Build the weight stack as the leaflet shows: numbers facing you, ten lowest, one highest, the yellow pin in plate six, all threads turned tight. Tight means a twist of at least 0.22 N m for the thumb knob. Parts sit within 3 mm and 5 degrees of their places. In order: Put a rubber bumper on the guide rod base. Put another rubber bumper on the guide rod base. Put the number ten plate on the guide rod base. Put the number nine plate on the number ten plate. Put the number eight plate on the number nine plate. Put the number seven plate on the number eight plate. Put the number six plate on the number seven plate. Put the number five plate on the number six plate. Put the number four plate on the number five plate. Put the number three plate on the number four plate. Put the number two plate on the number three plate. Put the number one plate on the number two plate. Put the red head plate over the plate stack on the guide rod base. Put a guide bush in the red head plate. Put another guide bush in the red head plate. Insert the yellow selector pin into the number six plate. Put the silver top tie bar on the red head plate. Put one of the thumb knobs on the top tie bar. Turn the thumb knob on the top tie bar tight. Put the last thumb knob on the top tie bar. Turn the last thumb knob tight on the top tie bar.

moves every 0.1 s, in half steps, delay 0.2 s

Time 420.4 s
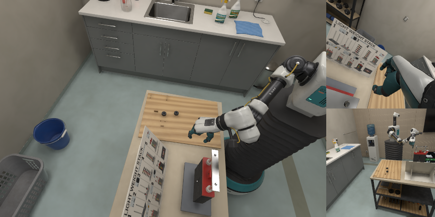C553 R549672340497600498403498526034t515514624i515580625m506544574r490540566l479539560e623674372

R462558591503510500500t500498500i500502500m500500501r500500501l500500501
R463560590501510499500i500503500
R466562590501512499500
R467562591501512499500
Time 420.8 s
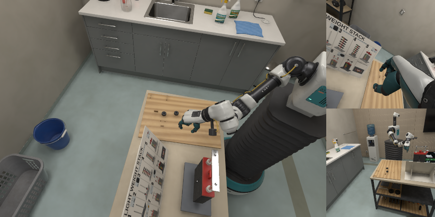C553 R541685358497600500405497532028t515517624i515576625m506544574r490540565l479539559e616683389

R469562590503512500500
R469562590503510500500
R469564590501510499500
R470564591501510499500
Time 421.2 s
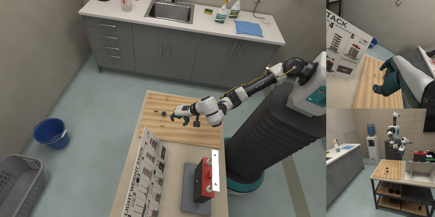C553 R533699377498600501408498540032t515515624i515579625m506544574r490540566l479539560e613687410

R471564589501512499500
R473564591500512500500
R473564591500510500500
R476564591500510500500
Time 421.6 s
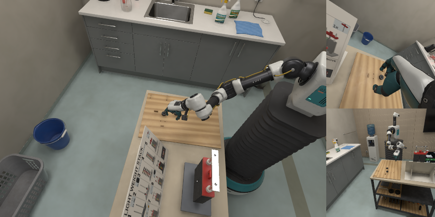C553 R527713395500600502412499547032t515515624i515579625m506544574r490540566l479539560e611687428

R479566591500510500500
R480568589500510500500
R484570585499510501500
R490564571499508501500
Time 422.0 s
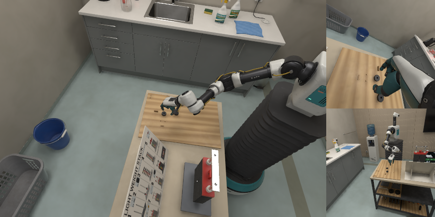C553 R521727414501600502415500553032t515515624i515579625m506544574r490540566l479539560e612684442

R495558557499506501500
R498544537
R503532523499502501500
R503512508
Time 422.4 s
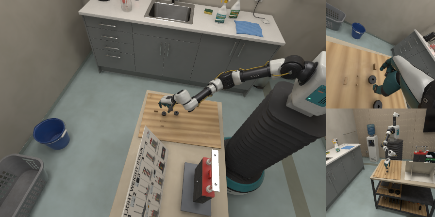C553 R519741428501600501418500557032t515515624i515579625m506544574r490540566l479539560e613683448

R503502503
hold
hold
hold
hold
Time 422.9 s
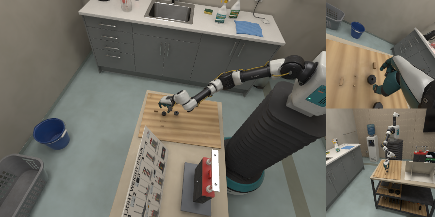C553 R519744430500600500418500558032t515515624i515579625m506544574r490540566l479539560e614684448

hold
R503496497
hold
R501496499
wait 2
R503508500500498500500
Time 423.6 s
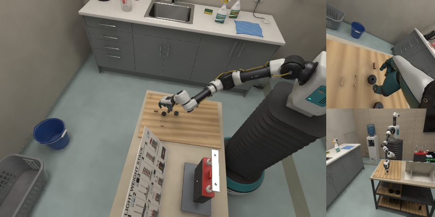C553 R519744430500600500418500558032t515515624i515579625m506544574r490540566l479539560e614684448

R503522500500496500500
R503532500500496500500
R503534500500496500500
R503530500
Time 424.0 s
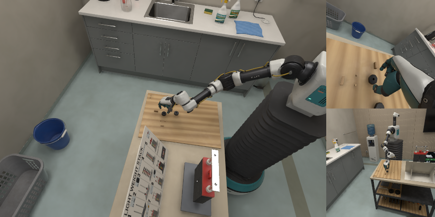C553 R519746430500600500418500557032t515515624i515579625m506544574r490540566l479539560e614685447

R503526500
R503522500
R504518499
R504508499
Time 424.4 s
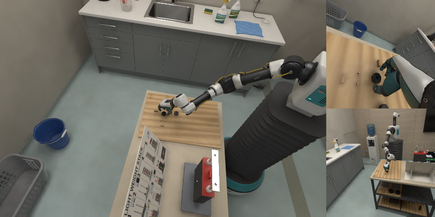C553 R519753430501600500417501555032t515515624i515579625m506544574r490540566l479539560e615688442

hold
hold
R503496500t500505500i500495500
hold
Rt500505500i500495500
